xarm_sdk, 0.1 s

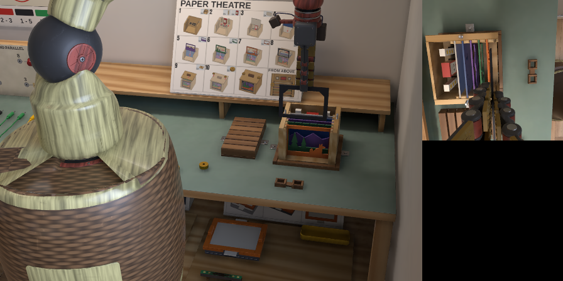R 429 -494 1043, 0 1 -100, -97 26 0, 2. Base. Camera -913 -274 1708, 85 2 -52, -1 -100 -5
arm.set_servo_cartesian([428.8, -494.3, 1042.9, 179.9, 0.4, -105.1])
arm.set_gripper_position(11)
base.move(0.0, 0.0, 0.0)

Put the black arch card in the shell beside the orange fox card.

arm.set_servo_cartesian([417.9, -507.1, 1033.3, 179.8, -0.1, -105.1])
arm.set_gripper_position(0)
base.move(0.0, -0.3, 0.0)
